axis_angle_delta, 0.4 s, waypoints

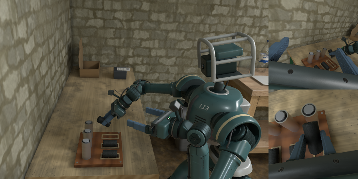R 524 -183 119, 68 -8 -73, -12 -99 -1, 33. L 449 197 357, 68 -73 -7, -73 -68 -3, 110. Base. Camera 664 903 780, -23 -89 -40, -97 23 6

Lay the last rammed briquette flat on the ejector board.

right position: -2.4 0.4 -4.3; rotation: 0.14 0.99 -0.04 22.8; gripper: 3.0
left position: 0.0 0.0 0.0
base: 0.0 0.0 0.0
